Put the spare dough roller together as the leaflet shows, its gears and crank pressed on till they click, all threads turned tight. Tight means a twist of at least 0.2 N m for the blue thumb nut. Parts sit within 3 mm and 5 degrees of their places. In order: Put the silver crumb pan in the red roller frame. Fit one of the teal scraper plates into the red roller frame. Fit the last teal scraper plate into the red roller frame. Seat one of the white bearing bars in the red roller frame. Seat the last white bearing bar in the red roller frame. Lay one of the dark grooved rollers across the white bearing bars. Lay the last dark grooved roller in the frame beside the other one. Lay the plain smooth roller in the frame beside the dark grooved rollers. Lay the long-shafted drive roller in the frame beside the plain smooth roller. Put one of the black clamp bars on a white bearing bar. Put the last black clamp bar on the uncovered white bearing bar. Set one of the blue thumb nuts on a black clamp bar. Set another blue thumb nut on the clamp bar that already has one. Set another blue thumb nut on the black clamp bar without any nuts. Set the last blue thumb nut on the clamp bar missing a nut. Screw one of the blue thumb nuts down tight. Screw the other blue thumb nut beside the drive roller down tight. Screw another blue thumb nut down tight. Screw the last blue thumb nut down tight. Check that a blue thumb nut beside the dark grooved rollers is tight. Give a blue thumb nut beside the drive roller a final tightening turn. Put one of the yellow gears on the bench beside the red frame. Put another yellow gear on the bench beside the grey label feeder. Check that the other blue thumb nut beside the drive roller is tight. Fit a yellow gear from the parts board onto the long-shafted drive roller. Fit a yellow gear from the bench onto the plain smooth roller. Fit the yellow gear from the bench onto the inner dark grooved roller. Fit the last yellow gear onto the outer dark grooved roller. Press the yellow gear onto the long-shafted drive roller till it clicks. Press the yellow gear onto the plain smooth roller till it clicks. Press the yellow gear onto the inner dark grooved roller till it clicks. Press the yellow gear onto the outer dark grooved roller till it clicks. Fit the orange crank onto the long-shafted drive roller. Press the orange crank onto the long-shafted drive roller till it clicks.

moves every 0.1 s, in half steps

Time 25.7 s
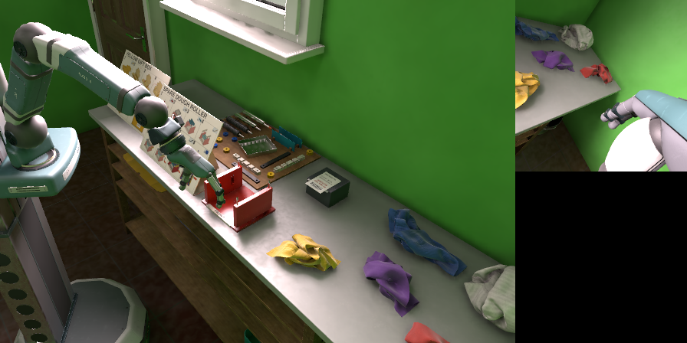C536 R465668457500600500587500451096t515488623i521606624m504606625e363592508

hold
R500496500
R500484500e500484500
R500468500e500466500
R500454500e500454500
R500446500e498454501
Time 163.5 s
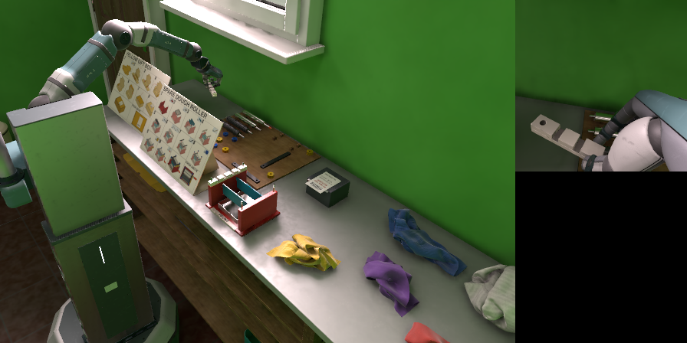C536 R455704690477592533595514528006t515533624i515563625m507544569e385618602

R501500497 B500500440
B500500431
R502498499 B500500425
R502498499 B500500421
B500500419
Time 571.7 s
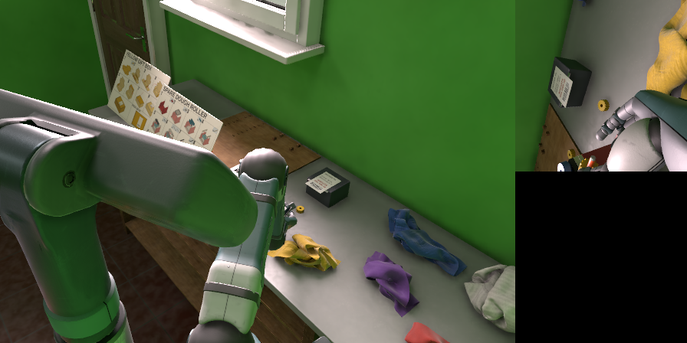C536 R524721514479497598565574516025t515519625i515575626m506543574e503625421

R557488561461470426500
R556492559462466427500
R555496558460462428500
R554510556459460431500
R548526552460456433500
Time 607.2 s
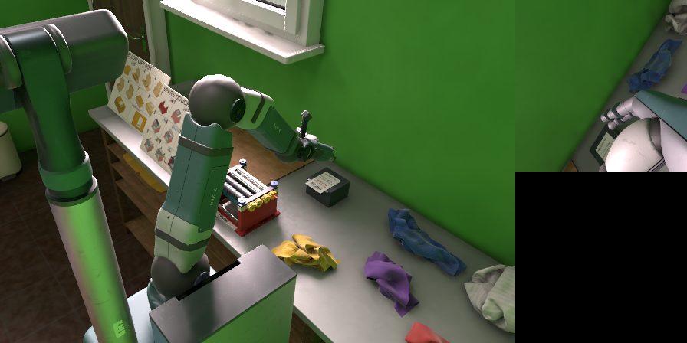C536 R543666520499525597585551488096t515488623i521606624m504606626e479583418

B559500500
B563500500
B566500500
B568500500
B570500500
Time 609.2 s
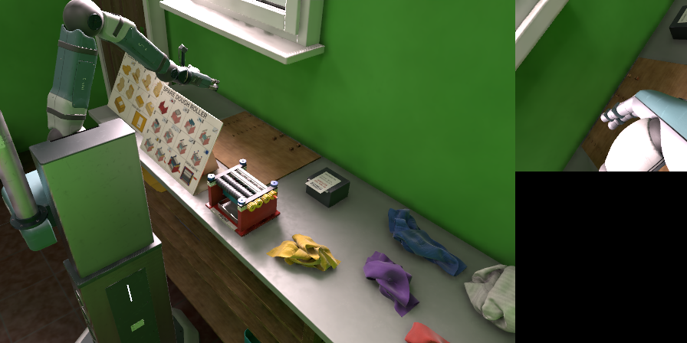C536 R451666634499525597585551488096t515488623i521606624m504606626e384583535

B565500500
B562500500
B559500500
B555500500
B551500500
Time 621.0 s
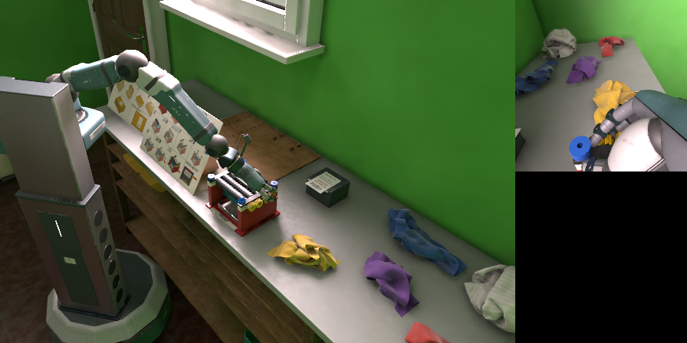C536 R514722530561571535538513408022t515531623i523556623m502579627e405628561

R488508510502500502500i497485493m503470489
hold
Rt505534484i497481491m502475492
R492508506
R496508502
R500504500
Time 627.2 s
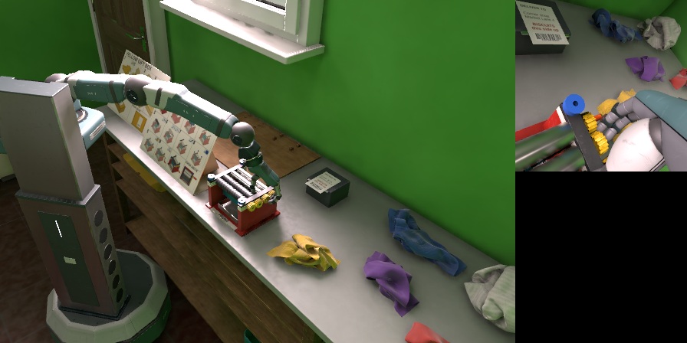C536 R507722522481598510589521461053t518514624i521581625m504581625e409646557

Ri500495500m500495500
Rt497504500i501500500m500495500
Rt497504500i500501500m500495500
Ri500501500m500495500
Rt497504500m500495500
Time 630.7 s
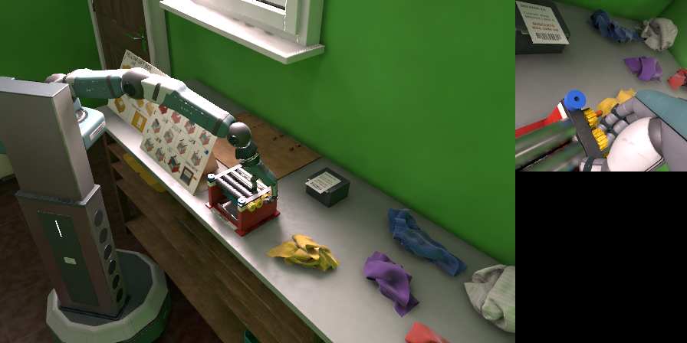C536 R506722522483598510590520460030t517530624i520578625m504571625e408640558

R498506516
R500504512
R502504506
R504504504
R504502506
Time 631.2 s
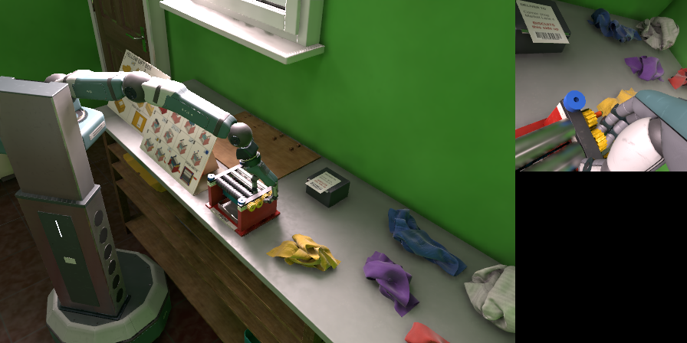C536 R506723522482598510589521460030t517528624i520577625m504570625e409643557

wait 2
Rt500529489i500479495m500488496
Rt500510497i500493499m500496499
Rt500499500i500501500m500501500
R502502506t500497500i500503500m500504500
Rt501496500i500505500m500505500
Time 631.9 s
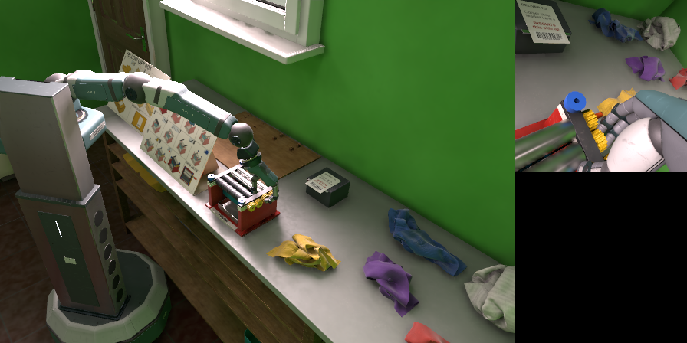C536 R506723522481598510589521461035t517525624i520579625m504571625e409644557

Rt500484500i501512500m500513500
Rt499482500i501513500m500510500
Rt499482499i501506500m500506500
Rt497487499i500498500
Rt495490499i501497500
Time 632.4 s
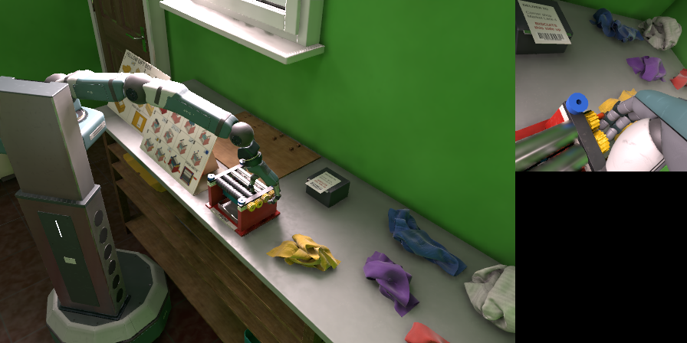C536 R507723523481598510589522461061t519510623i521589625m504582625e409645558

Rt494492500i501497500
Rt493494500i500496500
Rt493496500
Rt492497500i500497500
Rt491497500i500498500
Rt491498500
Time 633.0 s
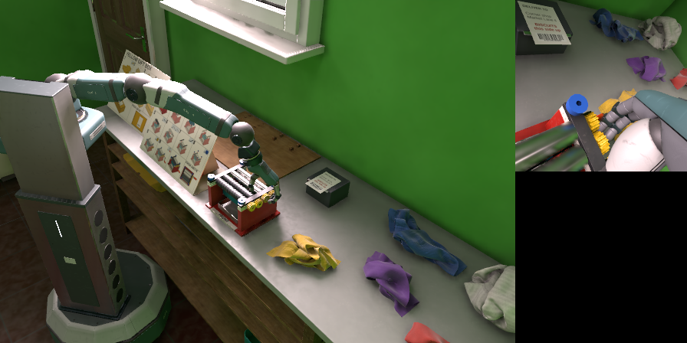C536 R507722523481598510589522461059t518509624i521583625m504582625e409645558

Rt490498500
hold
Rt489499500i500498501
R498500498
R498496498t488500499
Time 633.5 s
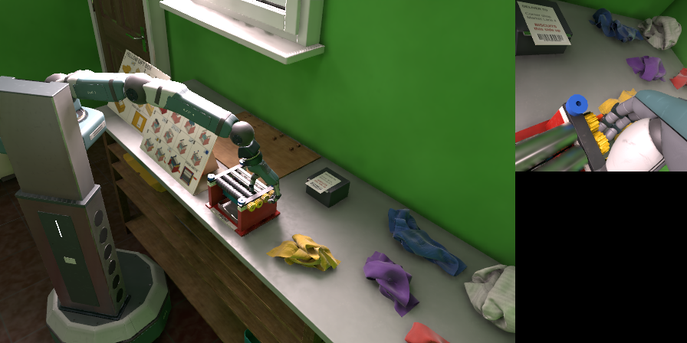C536 R507722523481598510589522460058t517509625i521582626m504582625e409645558

R498486498t488500499i500498500
R496476498
R498468502t497501499
R494468504t506502500i500500499
R482476504t508502500
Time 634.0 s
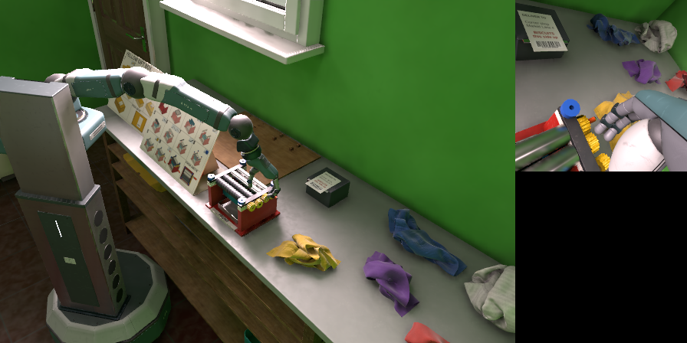C536 R505716523481598510589522461056t510511624i521581625m504582625e408640558

R470490502500502500500i500501500
R474500504
R484506504
R494510504
R500510502
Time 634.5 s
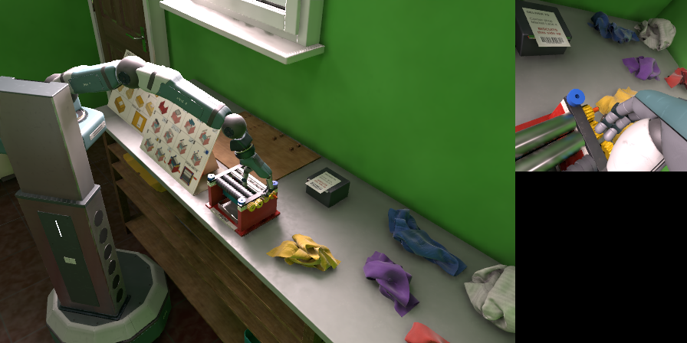C536 R501716524481598510589521460056t514512624i521582626m504582625e405632559

R500506500
R502504498
Ri500501500
R504502496
R504502494
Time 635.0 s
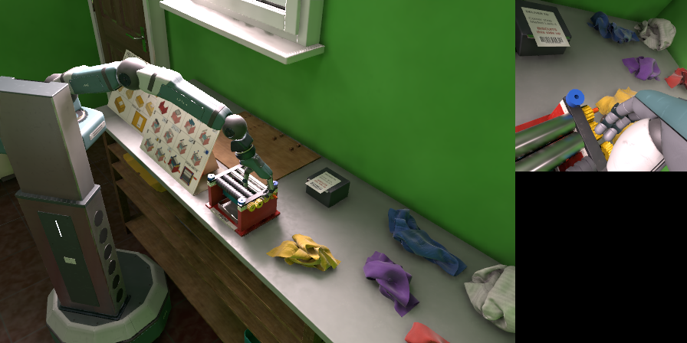C536 R502717523481598510589521460055t514512624i521580625m504582625e406633558

R506502492i500503500
R506502494
R506500494
R504494494i501504500
R502490496500502498500
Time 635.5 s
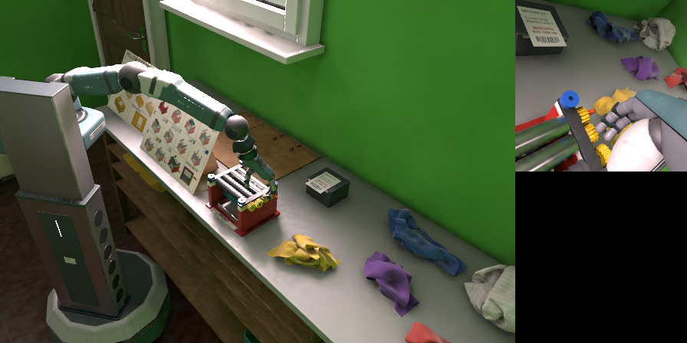C536 R503716522481598510589521460056t514512624i521583625m504582625e407636558

R498488496504514494500i501500500
R496490494508526488500i500499500
R494498490510534484500i499498500
R494504490512538482500
R492506490514540480500
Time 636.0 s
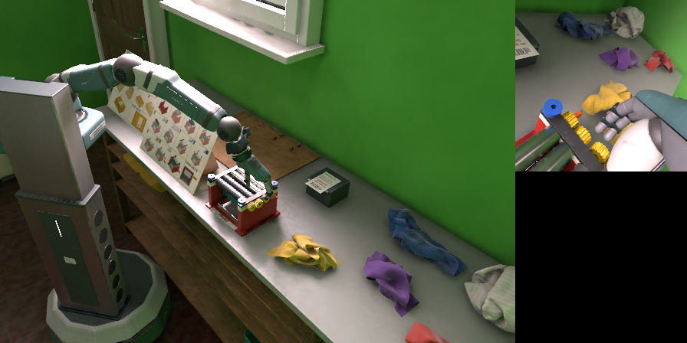C536 R503715520497598521578515439056t515512624i521582625m504582625e404629557

R492504490514540480500
R490506488516540480500
R492506490516538480500
R492508490516538478500
R492508492518538478500
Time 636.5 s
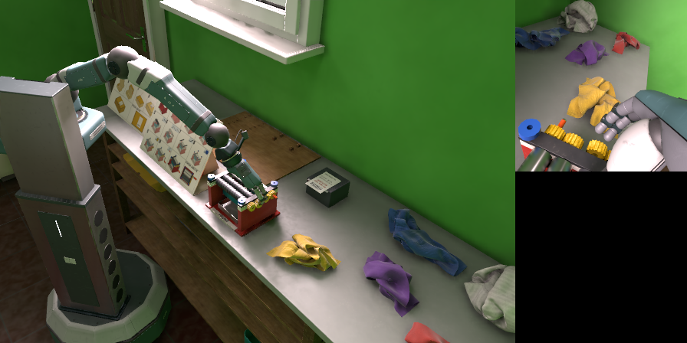C536 R502717518522593530558513419056t515512624i521582625m504582625e400623557

R490508492518536478500
R492508490518536478500
R494512492518534476500
R496516496518530478500
R502524506512518486500
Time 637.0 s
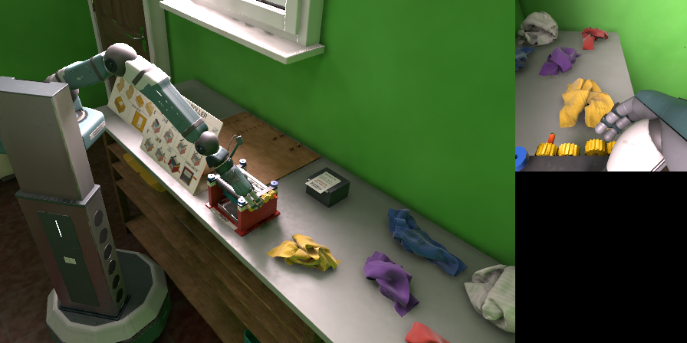C536 R501719517551579533532518407056t515512624i521582625m504582625e399621556

R508530512
R508522510
hold
Rt501500501
hold
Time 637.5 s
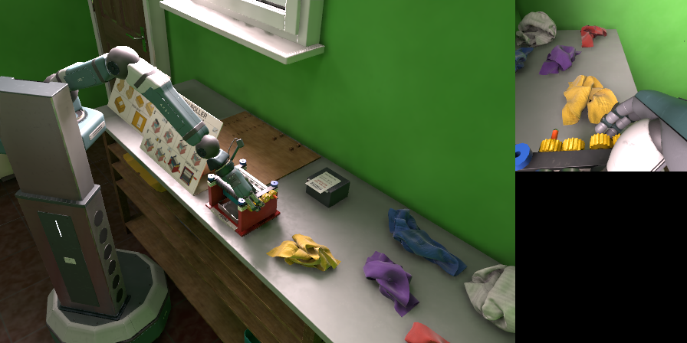C536 R502722518553578534532519407055t514512624i521582625m504582625e400623556

Rt501499501
hold
Rt501498500
hold
Rt501498500
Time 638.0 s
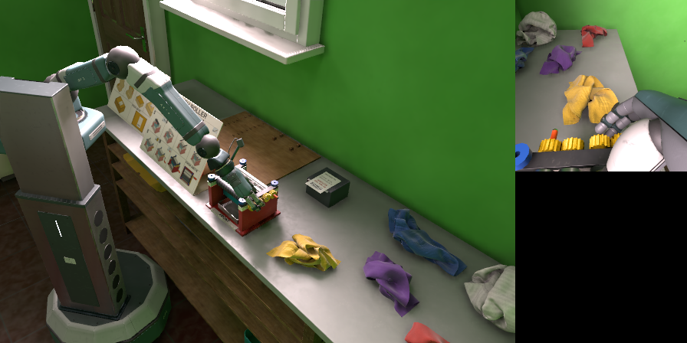C536 R502722519553578534532519407055t515513624i521582625m504582625e400623557

hold
Rt501498500
hold
Rt501498500
hold
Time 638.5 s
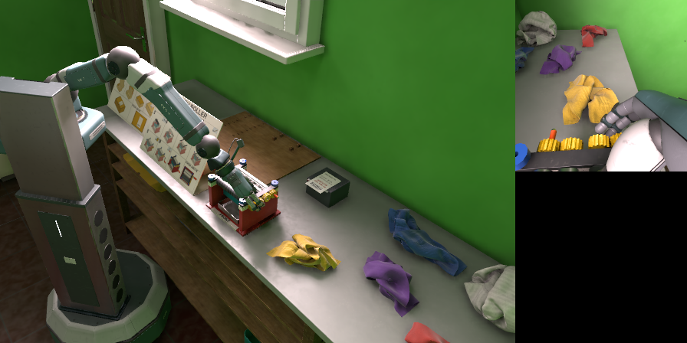C536 R502722519553578534532519407056t516512624i521582625m504582625e400623557

R500506498
R502504500498498500500t500498501
Rt499498501
hold
hold
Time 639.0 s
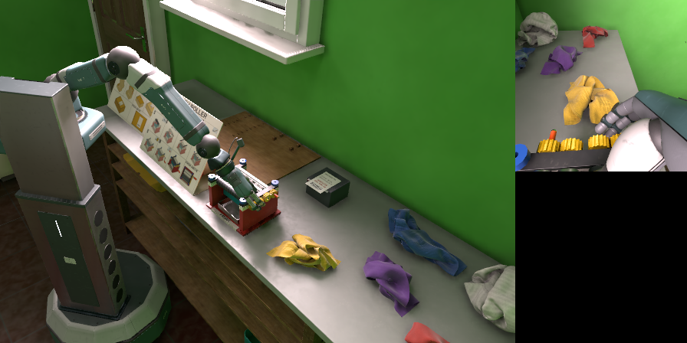C536 R503722519553578534532519407056t516512625i521582625m504582625e401623557

Rt499502500i500495500m500496501
Rt499503499m500495500
Ri500495500m500495500
Rt500504500i500495500m500501500
Rt500505500i500495500m500501500
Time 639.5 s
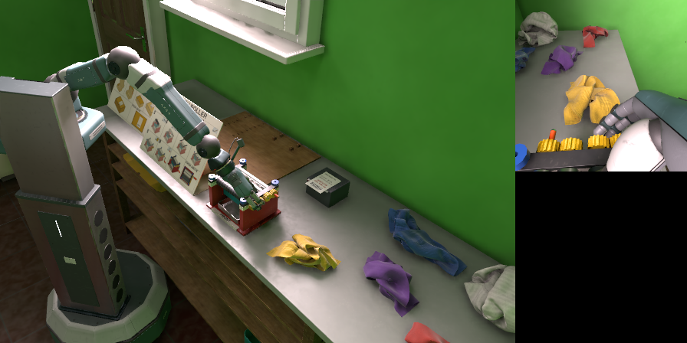C536 R503722519553578534532519407049t515514624i521575625m504580626e401623557

Rt500505500i500495500
Rt500505500i500495500
Rt500505500i500499500
Rt500505500
Rt500505500i500501500
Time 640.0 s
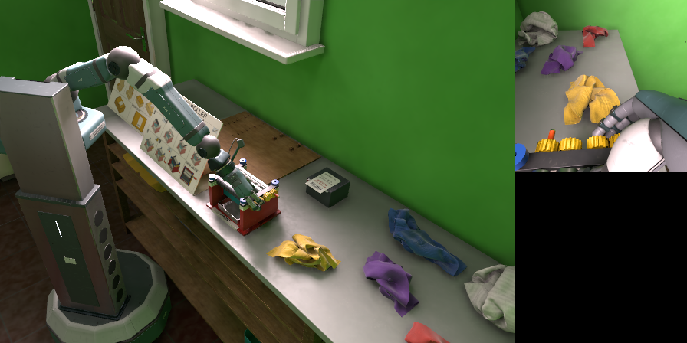C536 R503722519552578534532519407043t515518625i521572626m504581625e401623557

Rt500505500
hold
Rt499505500
Rt499505500
Rt499505500
Rt499506500
Rt499505498i500496499m500498499
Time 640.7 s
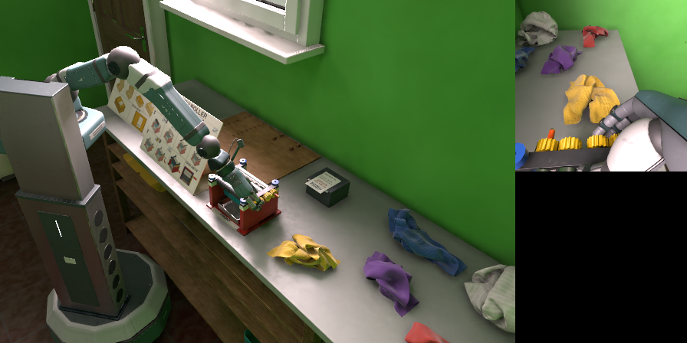C536 R503723519552578534533519407040t516522625i521573626m504581625e401623557

Rt500517495i500488497m500494498
Rt502531489i499479494m500489498
Rt504541482i499474491m500486497
hold
R498502498t505541482i499475491m500487497
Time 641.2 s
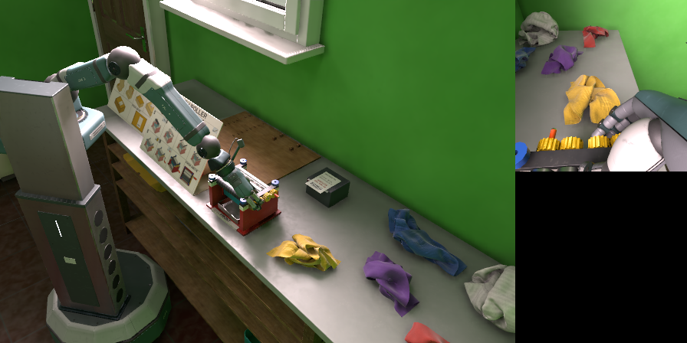C536 R503723519552578534533518407033t515525624i521568625m504577625e401623557

R496502498
R494504502
R494504504
R492504508
R490506510
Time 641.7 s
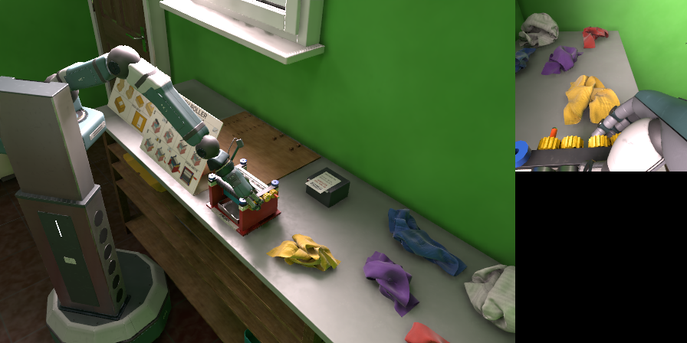C536 R502723519553578534533518407032t516527624i521569625m504578625e400623557

R488506512
R488506512t504538483i499473490m501485496
hold
R490506510502500504500
hold
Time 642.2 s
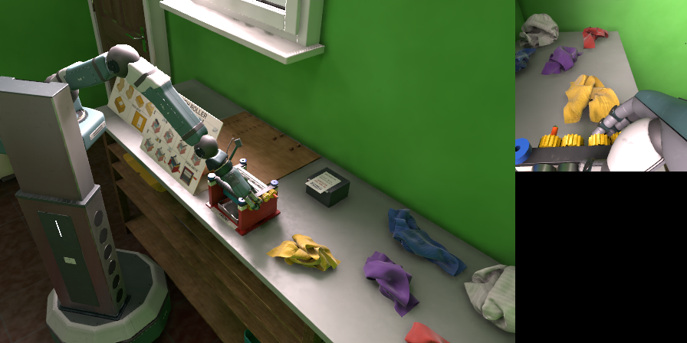C536 R501723520553578534533518407032t517528624i521571625m505579625e400622557

hold
R496506506
R502504502
R504504500
R506504496
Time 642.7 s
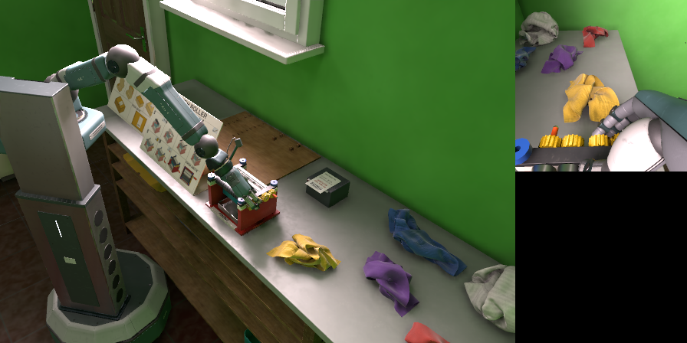C536 R501723520552578534533518407032t516527624i521570625m505578625e400622557

R506504498
hold
R504504500
hold
hold
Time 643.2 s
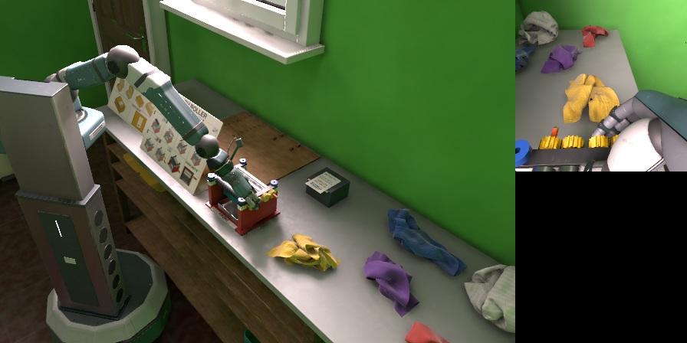C536 R502723520552578534533518407031t515527624i521569625m505577625e400623557

hold
Rt504532487i500479493m499490497
Rt501513497i500492498m500496499
R502504498t500499500i500501500m500501500
Rt500497500i499503500m501503500
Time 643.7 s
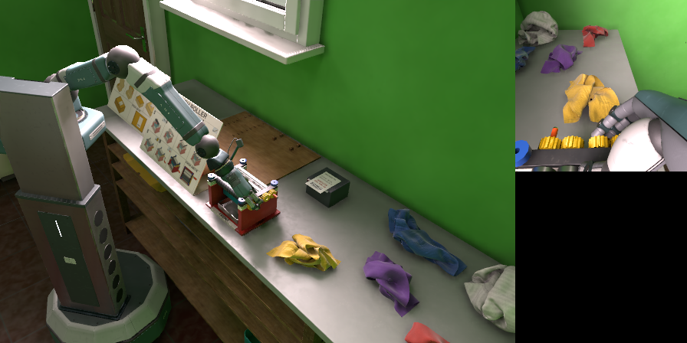C536 R502723519552578534533518407033t515525624i522569625m504577625e400623557

Rt500496500i499505500m500505500
R502504500500500500500t500485499i500513500m500512500
Rt499483500i500510501m500507501
Rt499483500m500501501
R500502502t500486500i500501500m499495500
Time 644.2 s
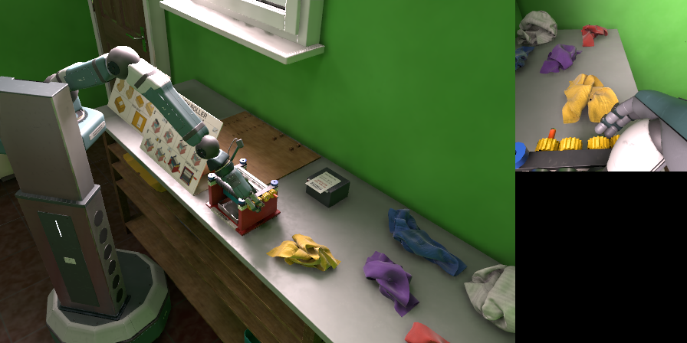C536 R502723519552578534532519407056t515513624i521582626m505587625e400623557

Rt500489500
hold
R500500500t500495500m500499500
R500496500t500497500
R500484498t500499500
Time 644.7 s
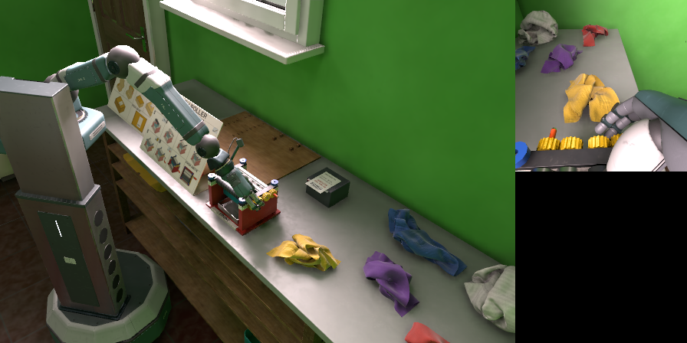C536 R502722520552578534533519407062t515505624i521581625m504582625e400623557

R500472496t501501501
R498462498t500506501
R494462504t500507500
R496472520500498500500
R496488532500496500500t500503500
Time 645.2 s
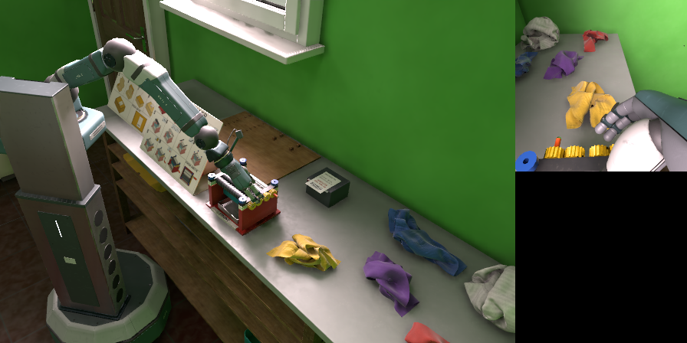C536 R501714521552578534533519408056t515511624i521581625m504582625e398617559

R496500530500496500500
R494506518
R496510508
R498510502
hold
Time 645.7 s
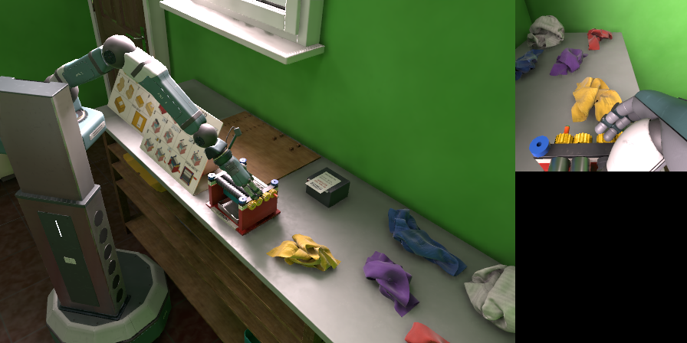C536 R501715525551578535535519408055t515512625i521581625m504582625e398616560

R502504500
R504504498
R506504496
R506502494
R506502494m500503501
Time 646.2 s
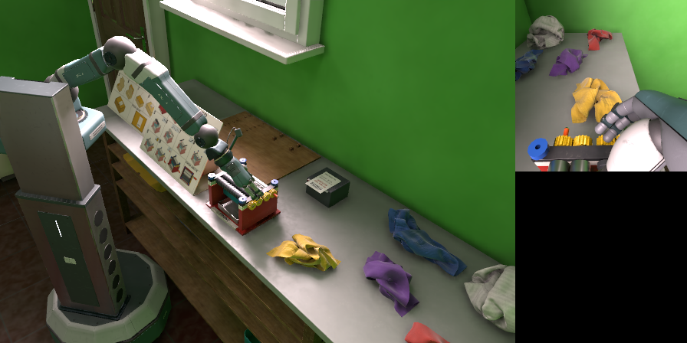C536 R501716524551578535535519408054t515512625i521581625m504580625e398617560

R506502494
R506500494m499504501
R504496494m499505501
R502490496500500500500m499505501
R500488494494492506500
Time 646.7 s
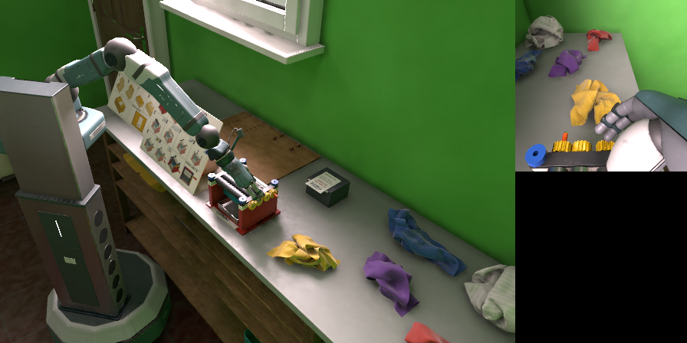C536 R502715523551578535534519408056t515512625i521581625m504583626e398618559

R498488490486480514500m500501500
R496494486480472520500m501498500
R496500486478468522500
R496504486478464522500
R496504486478464522500
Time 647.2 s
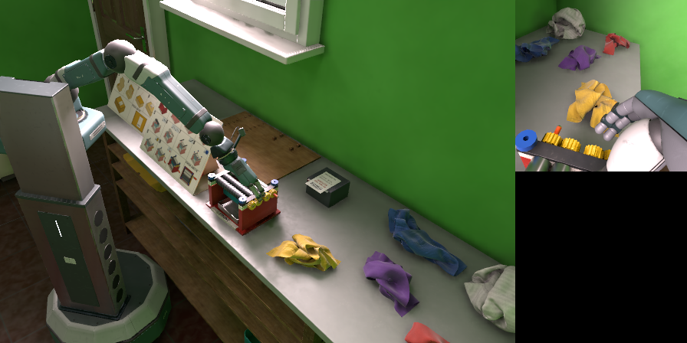C536 R501714520532589532551512415056t515512625i521581625m504583626e399619558

R494504486478464522500
R494504484480464520500
R494506486480462520500
R494504486482462520500
R494504486482462520500
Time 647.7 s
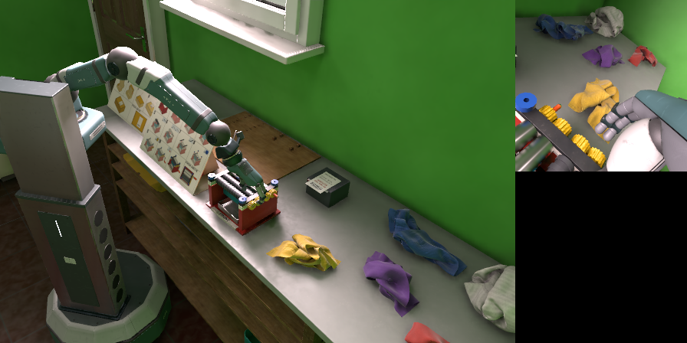C536 R498716516505598520575510434056t515512625i521581625m504583626e400624556

R492506486484462520500
R492510488484462520500
R492516492486464518500
R490526498492476512500
R490532504
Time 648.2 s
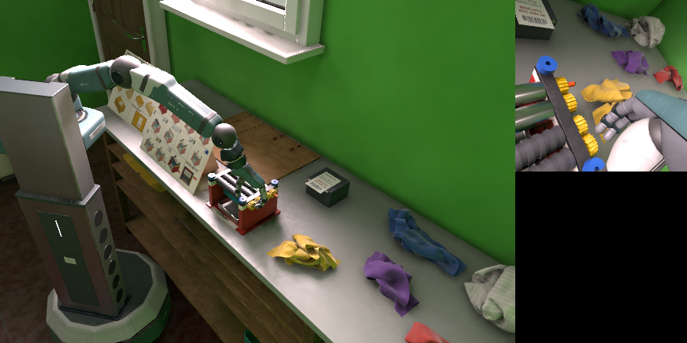C536 R496719512484599505590517460056t515512625i521581625m504583626e403630554

R494524504
R496510502
hold
hold
R504500502498498500500
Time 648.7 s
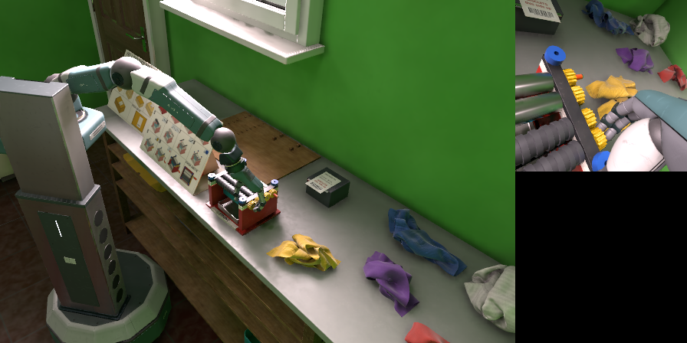C536 R494723513483598504590517461056t515512625i521581625m504583626e403630554

R508502502498496500500
hold
hold
hold
Rt500505500i500495500m500494500
hold
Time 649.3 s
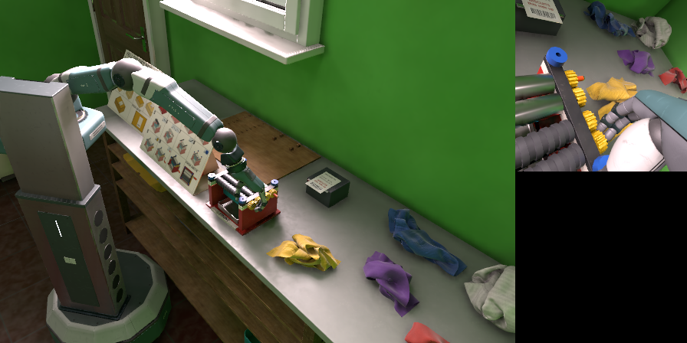C536 R495723513483598503591517462054t515512625i521581625m504581626e403631554

Ri500495500m500494500
Rt500504500i500495500m500494500
Rt500504500i501500500m500494500
Rt500504500i500501500m500494500
Rt500505500i500501500m500494500
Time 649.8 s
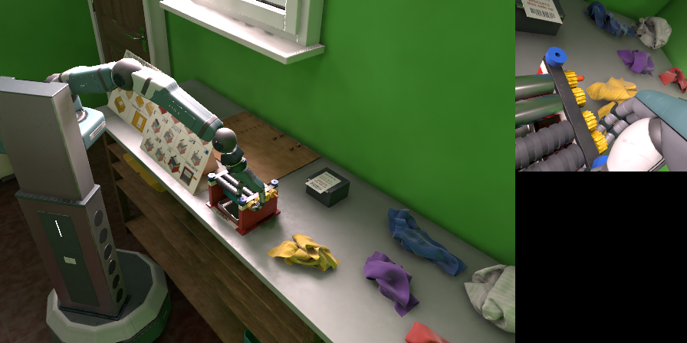C536 R495723513483598503591517462041t515519625i521577625m505571626e403631554

Rt500505500m500494500
Rt499500500m500494500
Rt500505499i500496500m500498499
Rt501519495i500488498m500494497
Rt503533489i499479495m500490495
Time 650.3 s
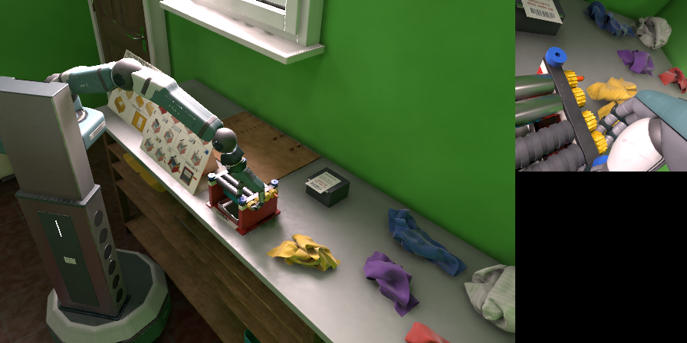C536 R495723513483598503591517462035t516522624i521576625m504568626e403631554

Rt504541483i499474492m500486493
hold
Rt503540483i500474492m501485494
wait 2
Rt502540483
R502500504500498502500
